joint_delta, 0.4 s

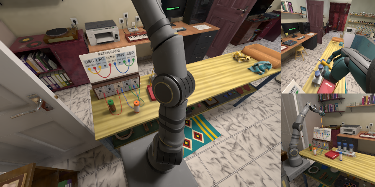R joints 27 16 48 42 -61 97 101, 499 -102 537, 61 -6 -79, -9 -100 0, 2, tips 15 29 90, 17 48 92, 6 38 52. Torso joints 522. Base. Camera 11 130 669, 59 -24 -77, -37 -93 0

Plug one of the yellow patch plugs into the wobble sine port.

R398475527534508514523498t501506497i500494496m500500500
